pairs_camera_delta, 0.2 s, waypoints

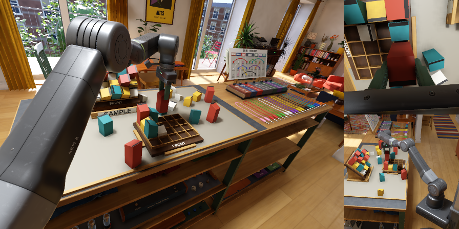R -40 -94 786, -13 85 51, -49 -51 71, 44. Base. Camera 515, 14 -85 -51

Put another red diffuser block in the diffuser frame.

position x=-4 y=+29 z=+18 rotation rx=-0.3 ry=-0.3 rz=+0.4 grip=-11
